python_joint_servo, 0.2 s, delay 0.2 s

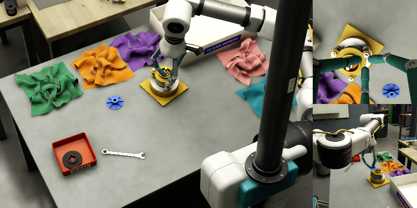R joints 87 35 -74 92 -106 97 128, 605 -95 122, 7 -3 -100, -29 96 -5, 14, tips 0 -13 200, 12 6 199, -12 7 199. Torso joints 195. Base. Camera -283 482 1468, 49 -30 -82, -45 -89 6
arm.servo_j([1.525, 0.602, -1.286, 1.614, -1.857, 1.700, 2.231])
arm.gripper.move(0.014)
arm.move_thumb(0.000, -0.013, 0.200)
arm.move_index(0.012, 0.006, 0.199)
arm.move_middle(-0.012, 0.007, 0.199)
torso.move(0.195)
base.move(0.000, 0.000, 0.000)

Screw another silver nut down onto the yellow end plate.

arm.servo_j([1.587, 0.578, -1.355, 1.543, -1.799, 1.679, 1.211])
arm.move_index(0.012, 0.007, 0.199)
arm.move_middle(-0.012, 0.007, 0.200)
